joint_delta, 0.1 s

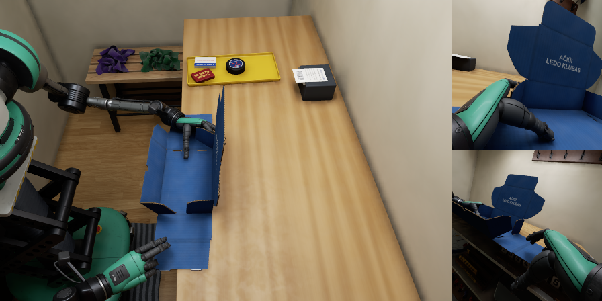R joints -21 46 17 118 105 -33 -40, 453 -260 876, 37 55 -75, 78 25 57, 96, tips 15 -10 124, 23 104 125, 6 104 125, -10 40 66, -22 39 60. L joints 22 24 -19 93 84 -23 -4, 607 84 882, 32 -84 -44, -89 -11 -44, 96, tips 38 14 120, 24 -107 124, 6 -106 125, -10 -40 65, -23 -39 60. Torso joints 231. Base. Camera 635 -650 1775, 3 63 -78, 100 -5 0

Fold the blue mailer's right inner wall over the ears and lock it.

R482402544484563420300499t500501500i500500501m500500500r500500500l500500500 L494486501489529508432500t477501500i503497498r500500500l499500499 B500500500
